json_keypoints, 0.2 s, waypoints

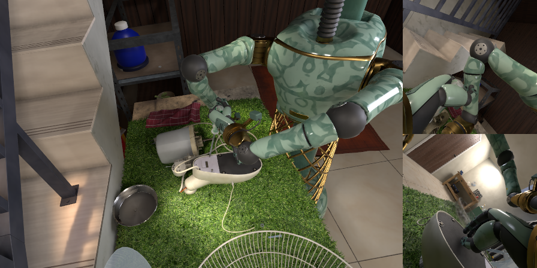R 287 -112 101, 36 35 -86, 37 79 48, 6, tips 13 31 103, 18 50 105, 4 50 105. L 258 -184 289, -92 -37 -10, -36 93 -10, 0, tips 30 -57 88, 15 -31 53, 4 -31 51. Camera 730 144 740, -52 -48 -71, -60 79 -10
{"right": {"points": [243.9, -154.8, 203.9, 282.6, -122.6, 94.2, 292.3, -101.8, 106.8], "thumb": [12.8, 30.9, 103.1], "index": [17.7, 49.5, 105.1], "middle": [3.6, 49.9, 105.2]}, "left": {"points": [368.4, -139.7, 301.8, 254.1, -175.0, 288.4, 261.3, -193.5, 290.3], "thumb": [29.9, -57.1, 87.6], "index": [15.2, -31.1, 52.6], "middle": [4.5, -31.4, 50.6]}}

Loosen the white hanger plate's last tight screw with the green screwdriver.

{"right": {"points": [244.9, -155.1, 198.5, 279.7, -131.5, 83.8, 296.9, -94.8, 105.8], "thumb": [12.8, 11.6, 106.2], "index": [17.7, 48.7, 105.0], "middle": [3.6, 50.1, 105.3]}, "left": {"points": [371.0, -148.0, 300.7, 253.2, -168.8, 286.5, 258.2, -188.1, 288.1], "thumb": [28.1, -61.2, 84.9], "index": [16.3, -34.4, 48.8], "middle": [4.6, -34.0, 47.1]}}
